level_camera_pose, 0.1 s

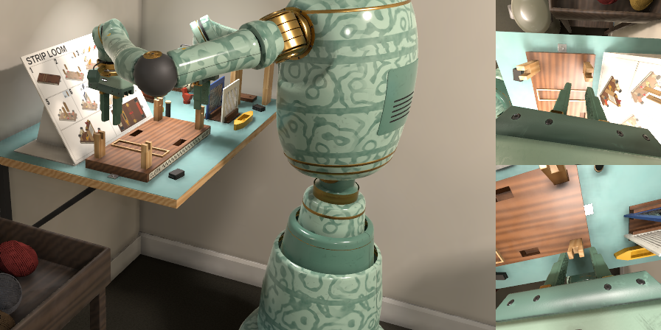R -89 638 1870, 0 100 0, 35 0 94, 41. L -305 613 1625, -1 100 0, -85 -1 53, 27. Base. Camera 741, 3 40 91, 100 -7 0
R478660717500600500535500594041 L424653656499600500415499553027 B500500500

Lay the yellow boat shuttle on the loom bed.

R478652727500600500535500594041 L433654660498600500433498575027
